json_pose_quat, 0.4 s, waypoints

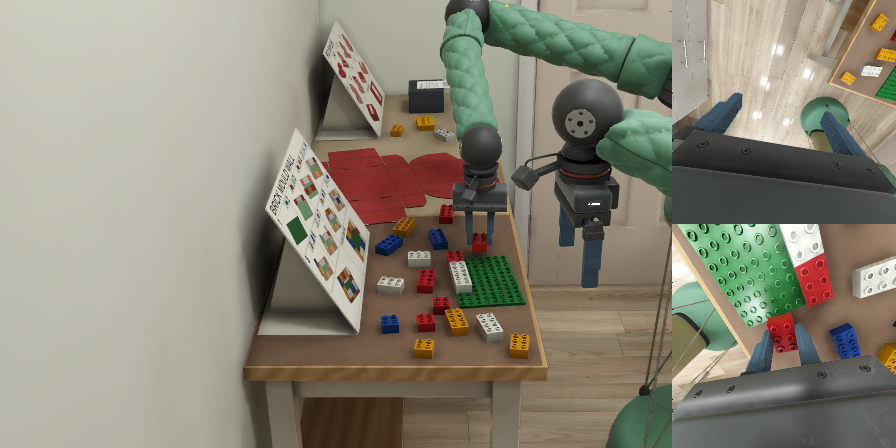R 599 14 44, 0 0 -100, 98 -18 0, 31. L 561 612 312, 0 0 -100, 0 -100 0, 110. Camera 871 1673 894, 2 -90 -43, -100 1 -6
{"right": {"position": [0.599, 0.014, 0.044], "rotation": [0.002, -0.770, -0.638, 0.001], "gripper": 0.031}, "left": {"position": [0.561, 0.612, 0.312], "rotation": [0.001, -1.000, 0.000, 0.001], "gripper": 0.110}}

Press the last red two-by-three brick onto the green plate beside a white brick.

{"right": {"position": [0.642, 0.156, 0.058], "rotation": [0.000, -0.724, -0.690, -0.002], "gripper": 0.000}, "left": {"position": [0.562, 0.612, 0.311], "rotation": [0.001, -1.000, 0.000, 0.000]}}
